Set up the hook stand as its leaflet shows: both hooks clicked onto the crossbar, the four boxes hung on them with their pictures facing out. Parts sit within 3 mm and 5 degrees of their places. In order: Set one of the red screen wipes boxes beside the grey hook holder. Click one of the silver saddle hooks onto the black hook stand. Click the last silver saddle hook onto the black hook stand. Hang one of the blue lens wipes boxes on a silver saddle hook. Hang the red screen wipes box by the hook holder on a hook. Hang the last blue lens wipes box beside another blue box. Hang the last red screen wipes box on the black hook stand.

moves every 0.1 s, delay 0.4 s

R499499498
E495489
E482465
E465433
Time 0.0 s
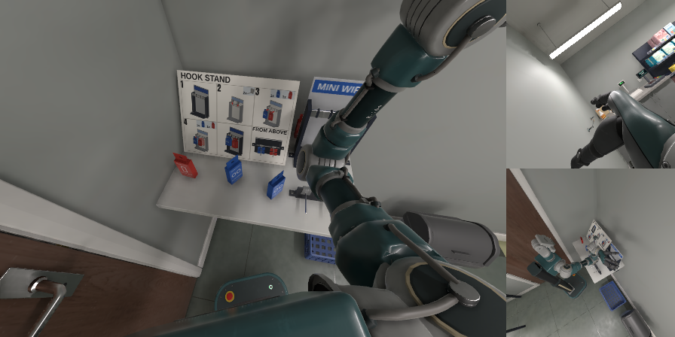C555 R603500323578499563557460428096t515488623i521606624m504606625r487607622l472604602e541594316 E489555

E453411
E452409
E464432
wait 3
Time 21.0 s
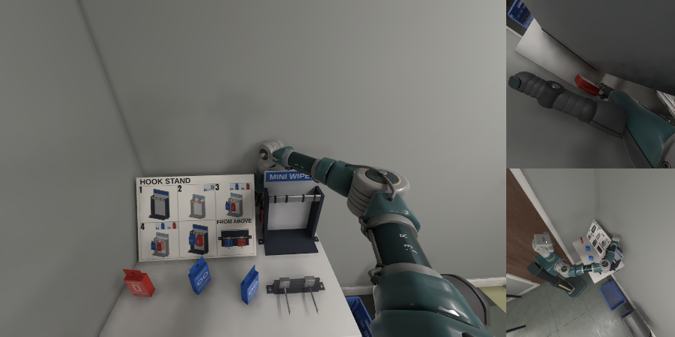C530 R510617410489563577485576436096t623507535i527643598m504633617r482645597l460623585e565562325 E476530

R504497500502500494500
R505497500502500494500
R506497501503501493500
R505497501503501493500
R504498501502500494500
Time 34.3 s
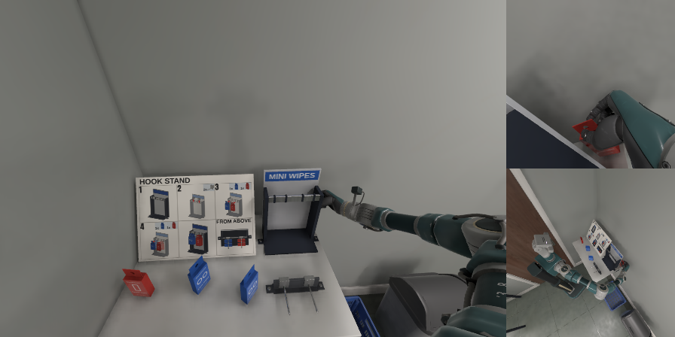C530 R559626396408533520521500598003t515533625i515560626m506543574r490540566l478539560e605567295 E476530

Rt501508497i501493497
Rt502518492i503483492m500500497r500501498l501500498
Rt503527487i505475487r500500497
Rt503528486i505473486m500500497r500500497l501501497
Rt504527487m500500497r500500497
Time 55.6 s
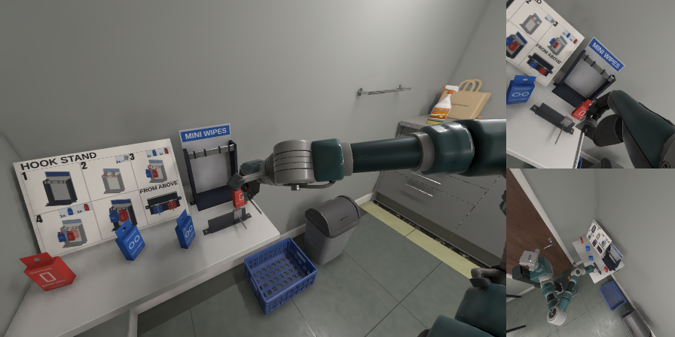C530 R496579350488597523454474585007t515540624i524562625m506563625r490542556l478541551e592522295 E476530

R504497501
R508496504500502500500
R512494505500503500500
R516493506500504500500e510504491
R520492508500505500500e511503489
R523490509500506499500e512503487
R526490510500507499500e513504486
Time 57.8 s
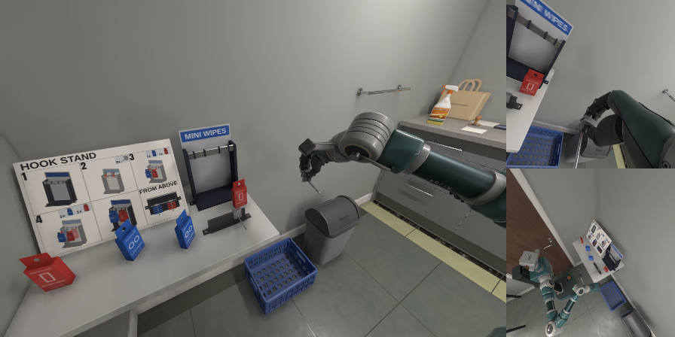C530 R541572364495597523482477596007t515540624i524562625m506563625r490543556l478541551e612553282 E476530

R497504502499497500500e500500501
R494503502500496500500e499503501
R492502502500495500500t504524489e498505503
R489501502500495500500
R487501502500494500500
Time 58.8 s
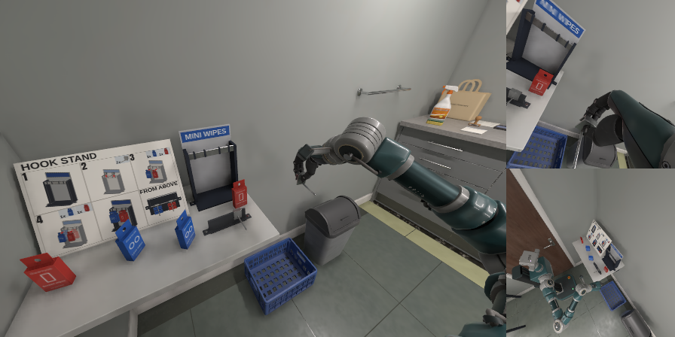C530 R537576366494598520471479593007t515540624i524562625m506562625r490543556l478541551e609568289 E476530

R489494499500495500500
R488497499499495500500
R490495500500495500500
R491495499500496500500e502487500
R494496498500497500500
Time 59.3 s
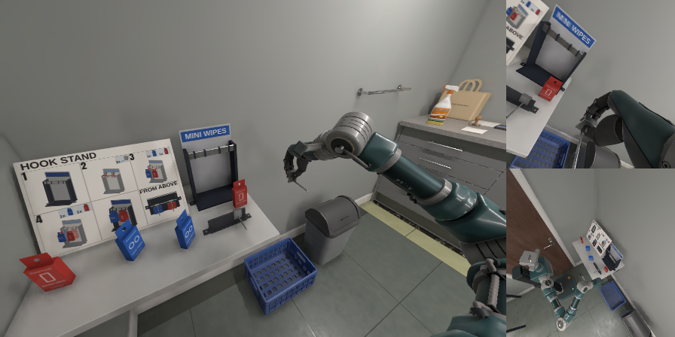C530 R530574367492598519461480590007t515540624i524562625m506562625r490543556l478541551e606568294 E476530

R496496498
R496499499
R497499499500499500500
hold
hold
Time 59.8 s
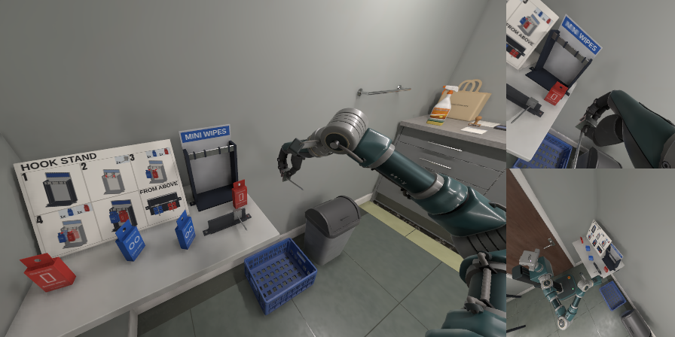C530 R526573367491598518455480587007t515540624i524562625m506562625r490543556l478541551e604567297 E476530

R490497502
R478495506
R464493511
R456491514
R451490515
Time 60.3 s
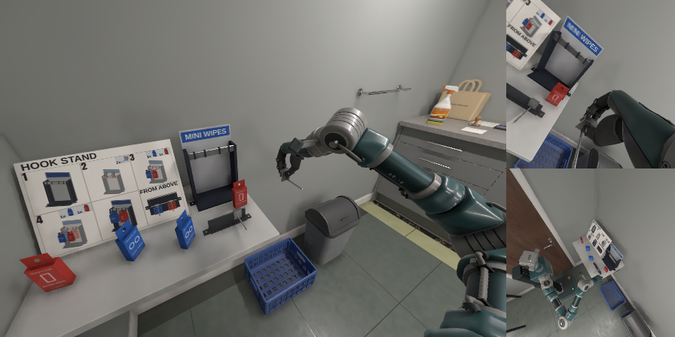C530 R525573367491598518454480586007t515540624i524562625m506562625r490543556l478541551e603567298 E476530

R450489515
R450489515
R450489515501500501500
R450490515
R450490515
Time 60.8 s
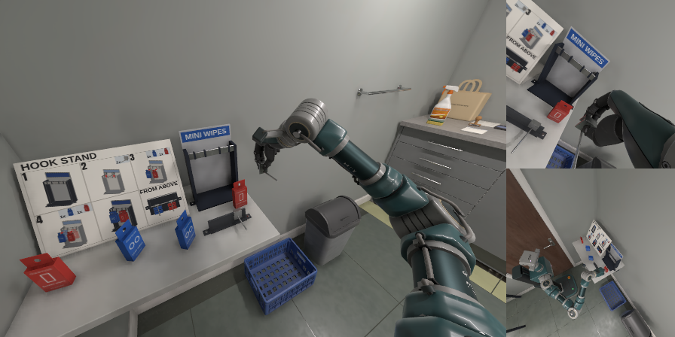C530 R506569373491598517453481586007t515540624i524562625m506562625r490543556l478541551e587571313 E476530

R450490515
R450490515
R450490515
R451490516
R458492518500500501500
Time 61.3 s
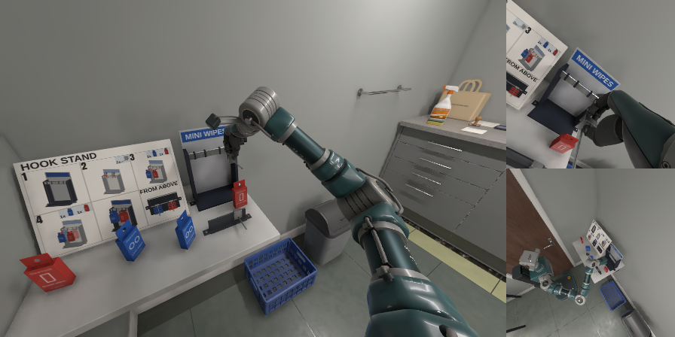C530 R481565382491598517454480586007t516540624i524562625m506562625r490543556l478541551e563568326 E476530

R466495520t502523489i497485494
R478499519
R487500516
R495500509
Rt503525489i499487495
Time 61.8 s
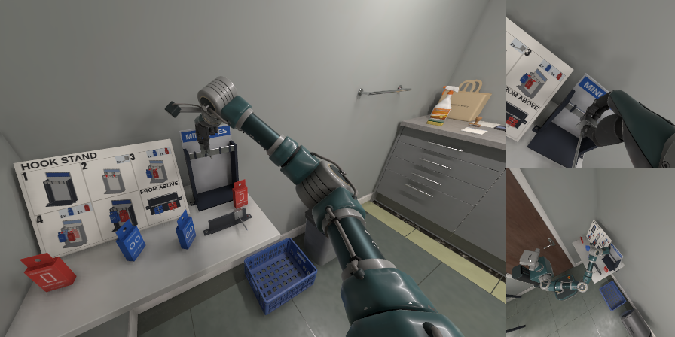C530 R458561391490598517454481587007t515540624i524562625m506562625r490543556l478541551e540561330 E476530

hold
hold
R499500499
R497501502500501499500
R494503507500502497500
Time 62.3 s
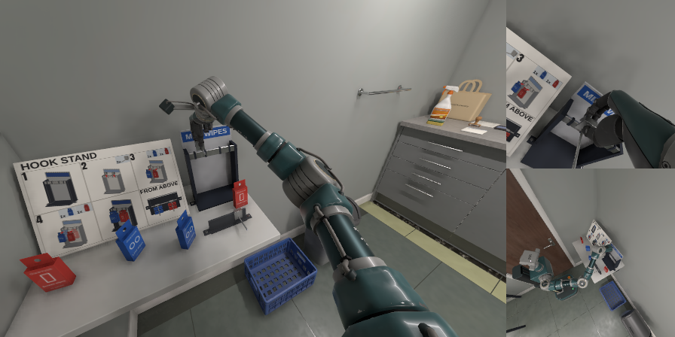C530 R453561396490598517454480586007t515539624i524561625m506562624r490543556l478541551e531559330 E476530

R493506508500503496500
R494510507
R497513503499501499500
R499514501
R500514499
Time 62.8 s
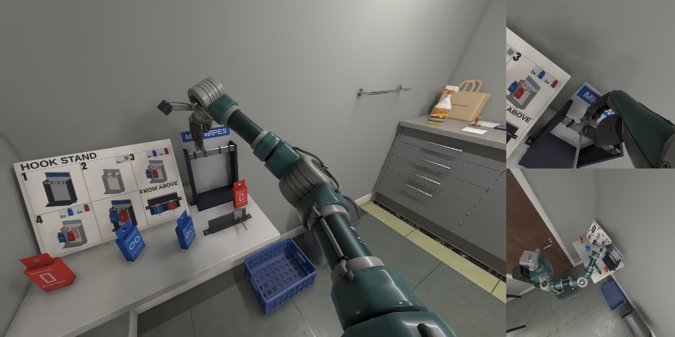C530 R452562399492598517455481587007t515539624i524561625m506562624r490543556l478541551e529558330 E476530

R499513499e501512500
R499510499
R499505498
hold
hold
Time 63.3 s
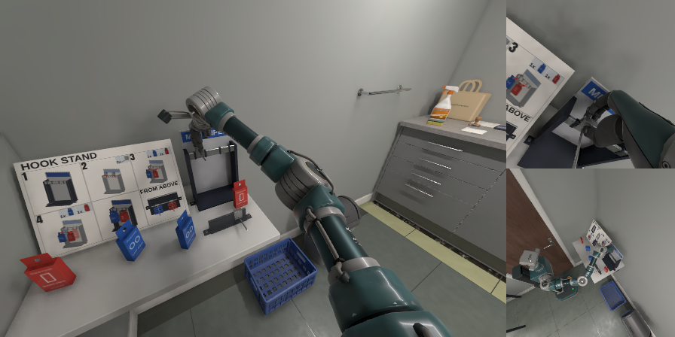C530 R451568400494599516456483588007t515539624i524561625m506562624r490543556l478541551e527559330 E476530

hold
R499504499
R499508499
R499511499
R499511499
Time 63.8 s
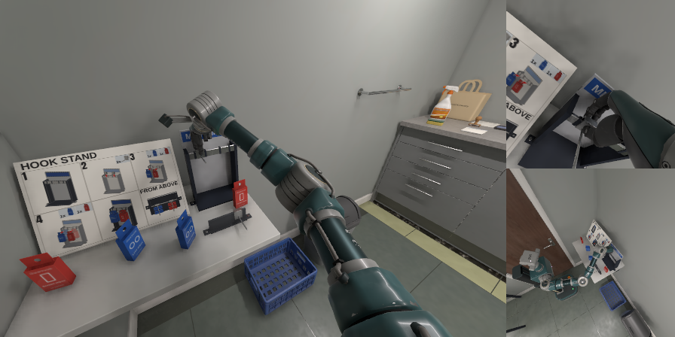C530 R451570400494599516456483588007t515539624i524561624m506561624r490543556l478541551e527562330 E476530

R499513499
R499515499
R499515500t504524490
Rt504525488i498487496
R499514500
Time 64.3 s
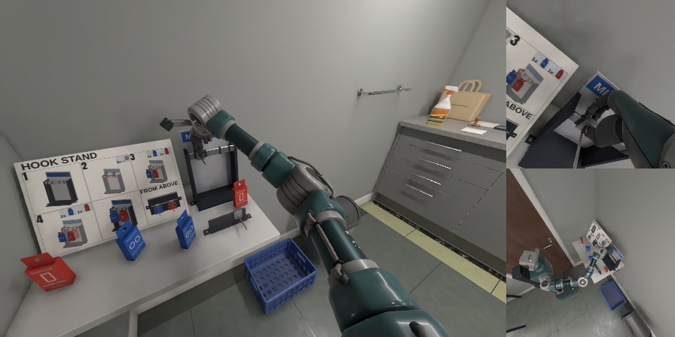C530 R450572401494598517456482588007t515539624i524561624m506562624r490543556l478541551e528563330 E476530

R499513500
R499508501
R499502501
R499497501
R499494500500501499500
R499494499
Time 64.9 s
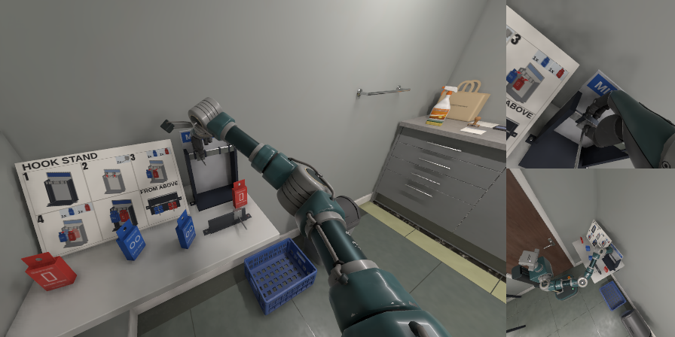C530 R450573401493598517456482588006t515541623i525562625m506563625r490543556l478541551e528564331 E476530

R499494499501500500500i497489496m500490495
hold
hold
Rt502520492i499492497m499493497
Rt501507498i500497499m499497499
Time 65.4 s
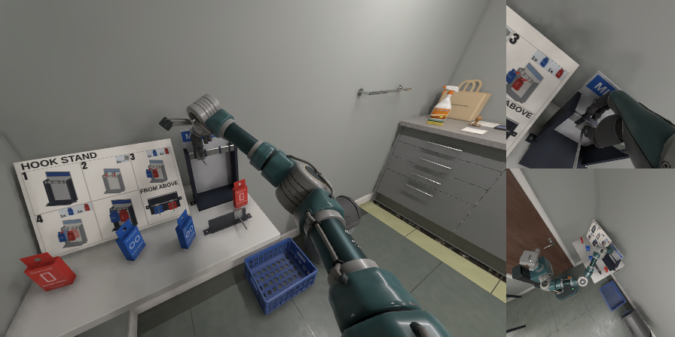C530 R451572400495599516456484589007t515539624i525561625m506562625r490543556l478541551e527562330 E476530

Rt500499500i500501500m500501500
hold
Rt500500499i500502500m500502500
Rt500499499i500503500m500503500
Rt500494500i500506500m500506500r500499501l500499501
Rt500488500i500506500m500506500r500498504l501498503
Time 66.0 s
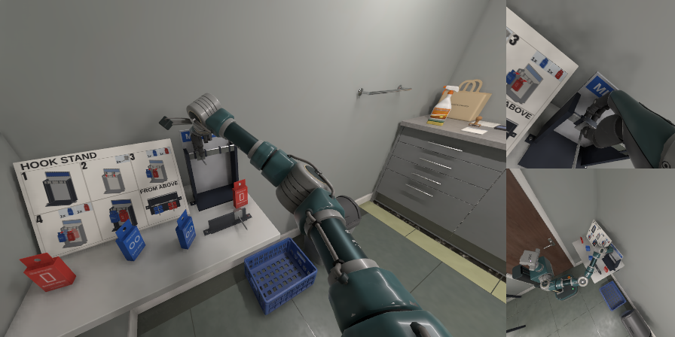C530 R451572400495599516456483588011t515536624i524562625m507562625r490543556l478541551e528562330 E476530

Rt500490500m500503500r500499503l500498505
Rt500495500i500501500r500499506
Rr500499505
Rr500499505l501500502
Rr500500502
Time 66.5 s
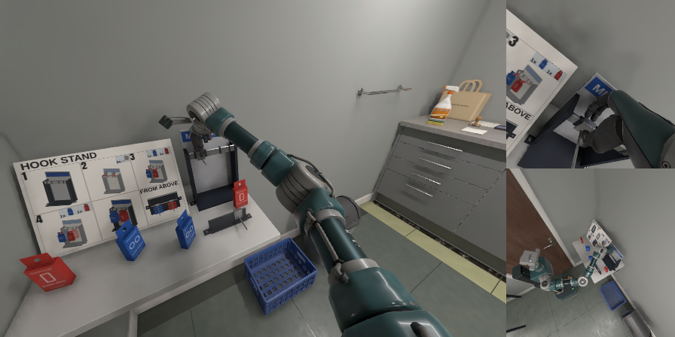C530 R451571400495598516456483588026t514528624i524568625m507569625r490541559l479540553e528562330 E476530

Rr500500502l500500502
R500498498l500500502
R501491497
R504483494
R511481487l500500501
R520486479501500501500
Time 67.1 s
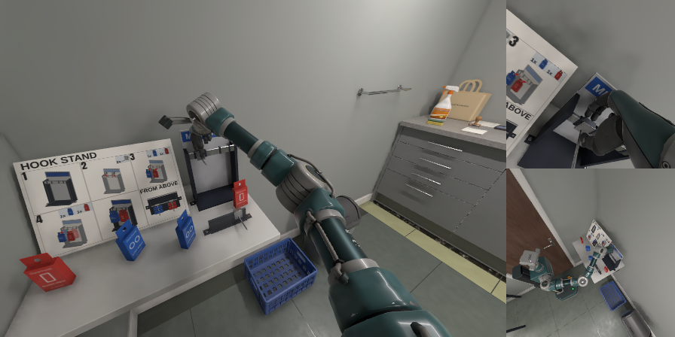C530 R451571400495599516456483588029t514525624i524569625m507569625r490540565l479539558e528562330 E476530

R531494471502499502500e539514502
R538501464502499502500
R540512462502499502500
R538524463501499502500
R532537469501499501500
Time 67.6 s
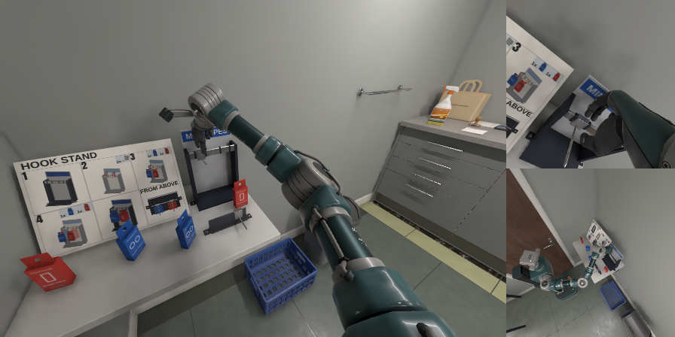C530 R455565396494598517456482588029t514525624i524569625m507569625r490540566l479539560e533560330 E476530

R527545474501499501500e543530484
R523549476e541530481
R523550477500499501500
R522548478
R520545479500500501500
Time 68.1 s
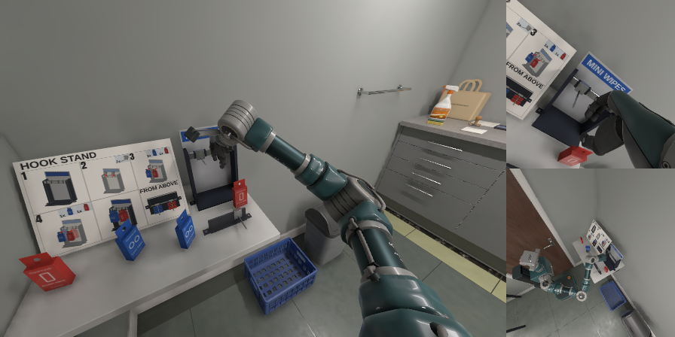C530 R473573380490597521456477587029t514525624i524568625m507569625r490540566l478539560e558571327 E476530

R515534483500500501500
R510523489
R504511494
R501504497500499500500
hold
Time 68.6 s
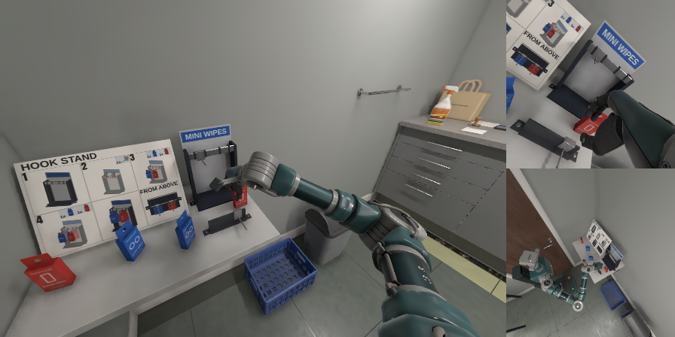C530 R485598369489597522455475586029t514525624i524568625m507569625r490540566l478539560e577583317 E476530

hold
hold
hold
hold
R500500500
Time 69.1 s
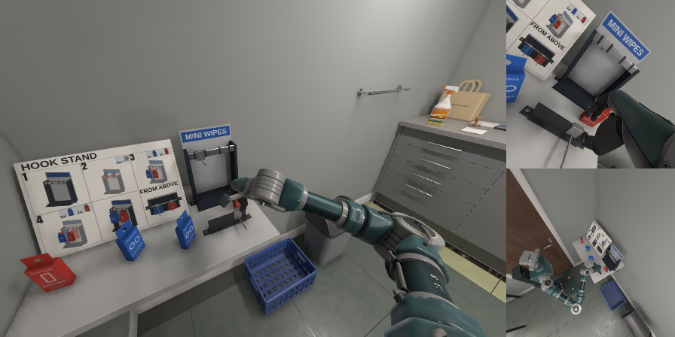C530 R487604367488597522455475585029t514525624i524568625m507569625r490540566l478539560e582585314 E476530

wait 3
R498509501
R497519504
R497525505
R497523504501500500500
R497520502
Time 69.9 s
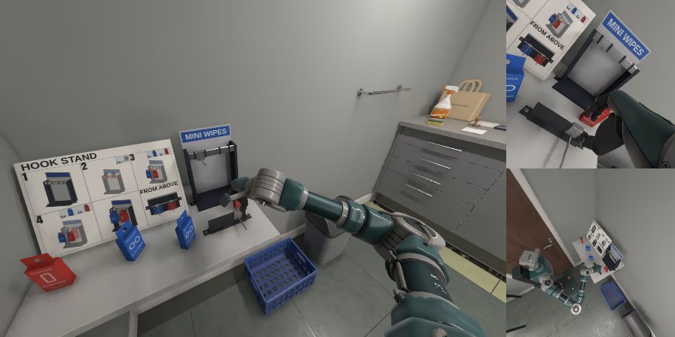C530 R488604367488597522455475585029t514525624i524568625m507569625r490540566l478539560e582585314 E476530

R498516500
R499508499
hold
R500500499
hold
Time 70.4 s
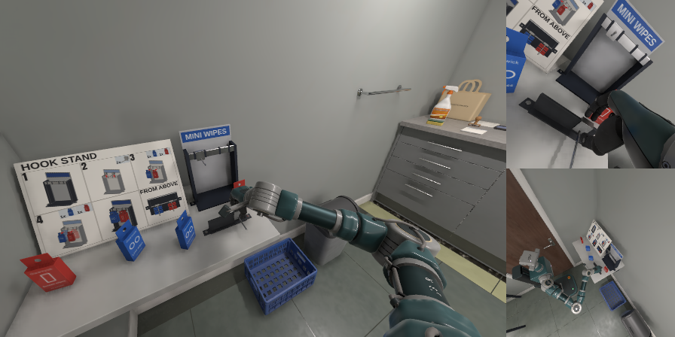C530 R486616369488597523455474585029t514525624i524568625m507569625r490540566l478539560e582589313 E476530

hold
Rt500503500i500496500m500496500
hold
Rt500503500i500496500m500496500
Rt500503500i500496500m500496500
Ri500496500m500496500
Rt500503500i500501500m500501500
Rt500503501
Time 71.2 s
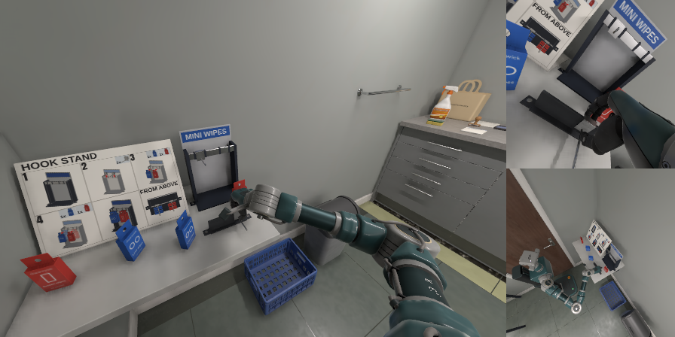C530 R486617370488597523455474585024t515527624i524566625m507566625r490540566l478539560e582590312 E476530

Rt500503501
Rt500504500
Rt500506500
Rt500506500
Rt500505500
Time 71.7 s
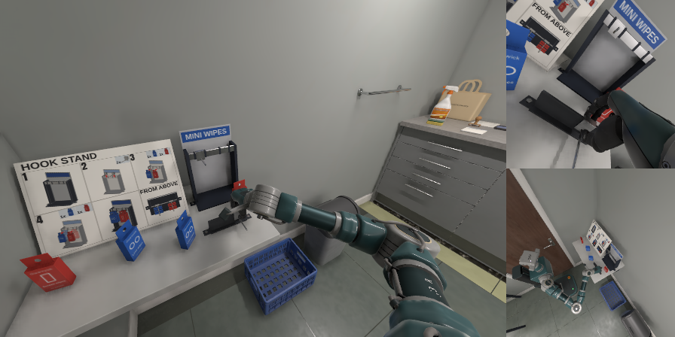C530 R486617370488597523455474585019t515531624i524565625m507565625r490540566l478539560e582590312 E476530

Rt500505500
Rt500502499
Rt501511495i499494498m499495498r500500498l500500499
Rt502521490i498489497m499490496r500500497l501500497
Rt503527488i498486496m499487495
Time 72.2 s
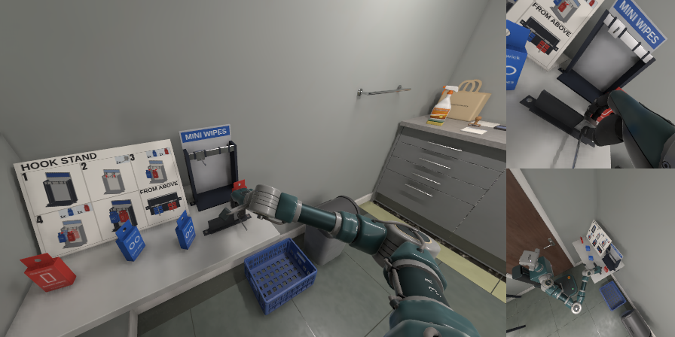C530 R486617369488597523455474585012t515538625i524565625m507565625r490540566l478539560e582590312 E476530

Rt503525488r500500497l501501497
Rr500500497
Rr500500497l500500498
Rr500500497l500500498
hold
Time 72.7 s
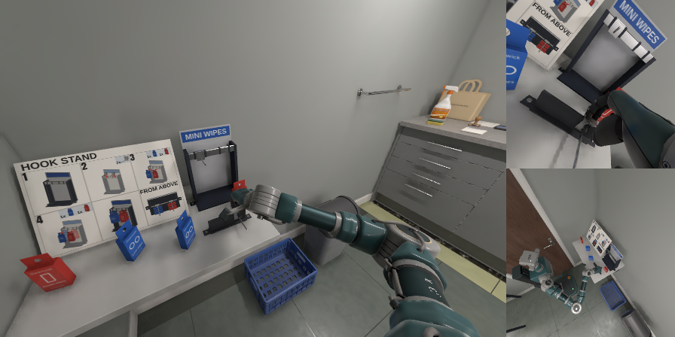C530 R486617369488597523455474585008t515541624i523563625m506564624r490540564l479539557e582590312 E476530

Rr500501497l500501498
R499497499
R499487499
R499475500r499501499l500501498
R500464501
R500458504
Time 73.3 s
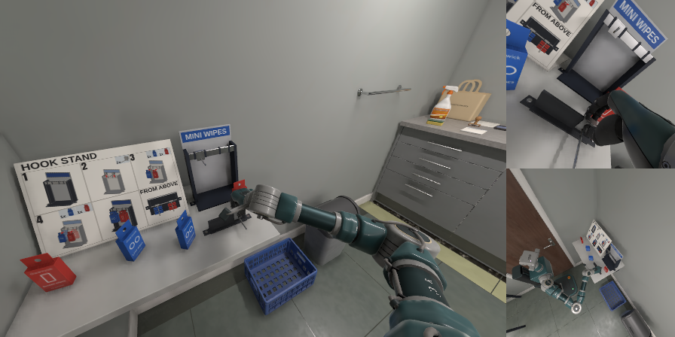C530 R486617369488597523455474585007t515541624i524563625m506564625r491540559l479540553e582590312 E476530

R499452509499500499500r500501499
R499448515
R497445521498500499500
R494447525498500499500
R490451531
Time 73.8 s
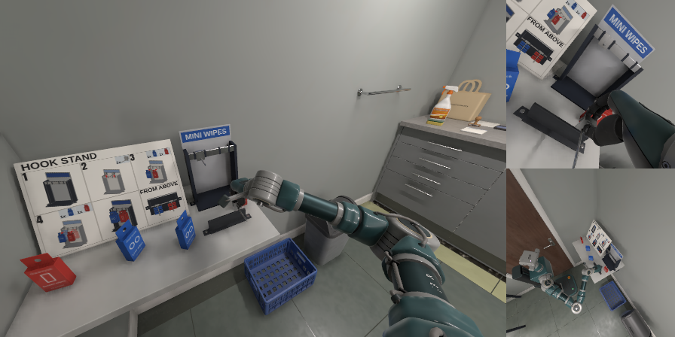C530 R486605370488597523455474585007t515541624i524563625m506563625r490542557l478541551e580585315 E476530

R487456536499500499500
R485459539
R484461540499501499500
R484468539
R484477537
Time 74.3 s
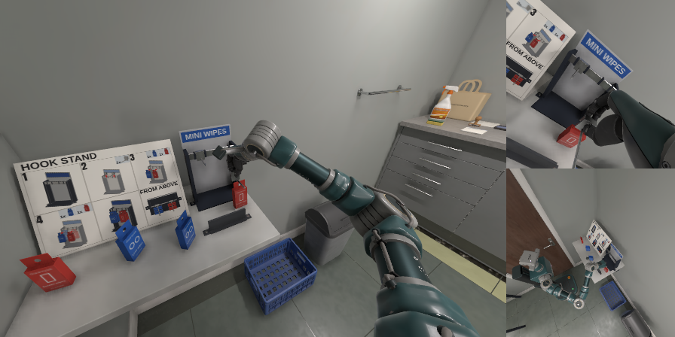C530 R484579382489597519454478586007t515541624i524563625m506563625r490542556l478541551e569575323 E476530

R486488530501500500500t503524489i498487495r500501500
R489495522
R494500511
hold
hold
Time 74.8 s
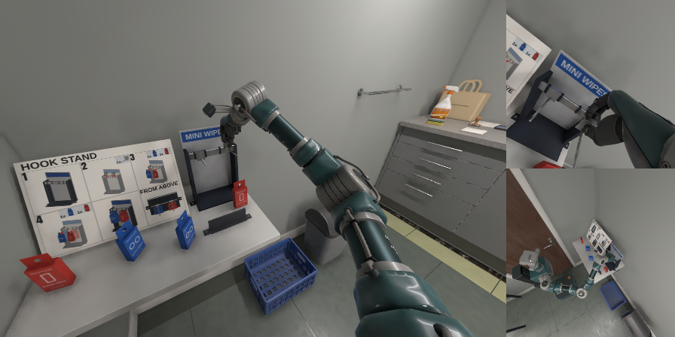C530 R477562402490598517454481587007t515541624i524563625m506563625r490542556l478541551e549562329 E476530

hold
hold
hold
hold
R499499498
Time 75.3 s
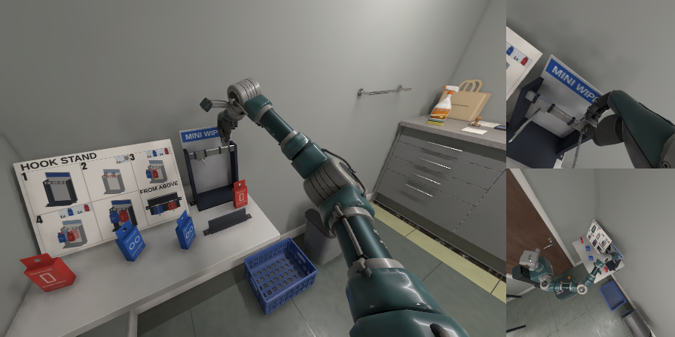C530 R474561408490598517454480587007t515541624i523563625m506563625r490543556l478541551e543559330 E476530

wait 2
R496500504499500499500
R493502509498501499500
R492506508498501499500
R495510504e491507500
R499512500
R500513499
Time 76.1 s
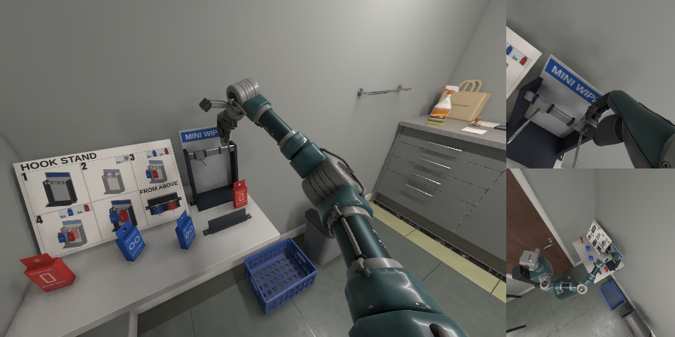C530 R473562409491598517454481587007t515541624i523563625m506563625r490543556l478541551e542559330 E476530

R500513499
R499512499
R499507498
hold
hold
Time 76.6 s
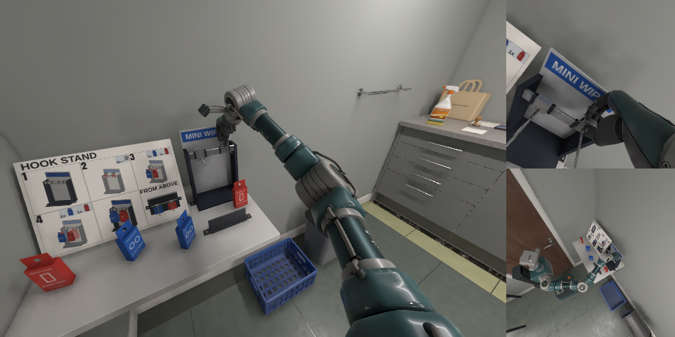C530 R472567411492598515455483588007t514541624i523563625m506563625r490543556l478541551e539561330 E476530

hold
R500503499
R500508499
R500511499
R499511499
R499513499
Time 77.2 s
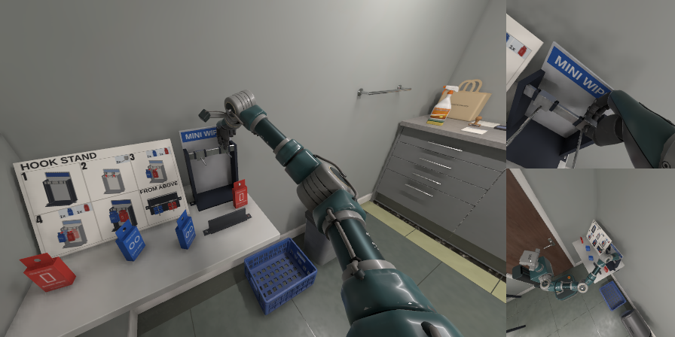C530 R472570411492598515455482588007t514541624i523562625m506563624r490543556l478541551e540563330 E476530

R499515499
R499515499t503523490m500488495
R499514500
Rt504524488i499488496m500488495
hold
